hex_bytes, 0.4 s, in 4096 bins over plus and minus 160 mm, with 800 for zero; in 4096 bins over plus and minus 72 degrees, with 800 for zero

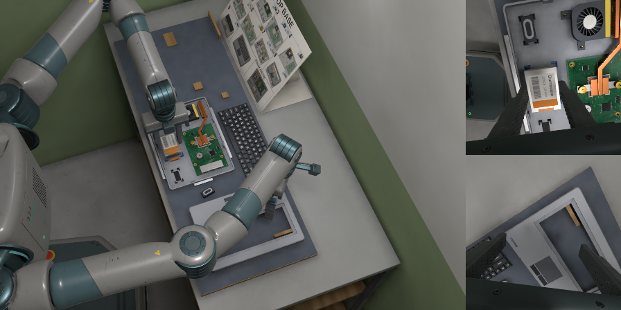R 143 1539 703, 0 100 0, -35 0 -94, 128. L -180 1611 916, 0 100 0, 94 0 34, 53. Base. Camera 2510, 1 88 48, 100 -1 0

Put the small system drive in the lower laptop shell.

8008008008008008000008057FF838800800800A97800800800
